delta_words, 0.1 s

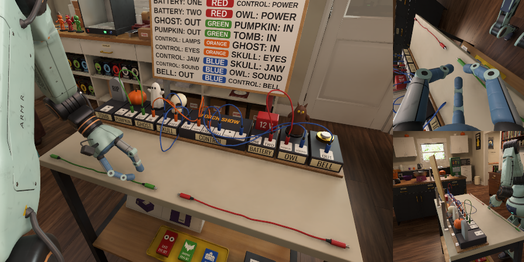R -167 436 451, 69 67 -29, -61 74 28, 22, tips 0 -19 147, 17 10 147, -17 10 146. Base. Camera 491, 0 56 83, 100 0 0

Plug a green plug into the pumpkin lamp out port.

R right 1 down 14 near 2 tipaway 0t500499500i501500500m500500500 B500500500
